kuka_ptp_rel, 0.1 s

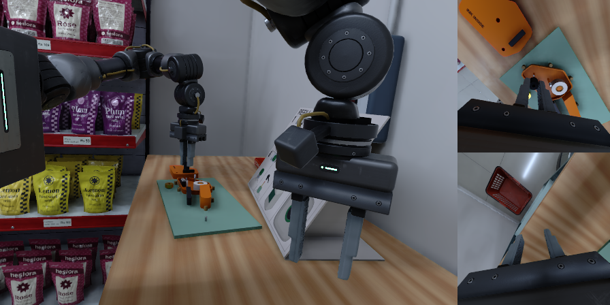R joints 114 4 -120 67 -73 33 93, 619 -111 116, 0 0 -100, -86 51 0, 42. L joints 131 67 -127 124 -83 13 19, 392 449 79, 0 0 -100, 83 -55 0, 17. Torso joints 624. Base. Camera 503 -383 281, 2 98 -19, 100 -1 7

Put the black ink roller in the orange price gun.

L: PTP_REL {A1 -1.41, A2 0.11, A3 -0.15, A4 -0.13, A5 0.90, A6 -1.22, A7 -0.08}
L: GRIP(13.6)
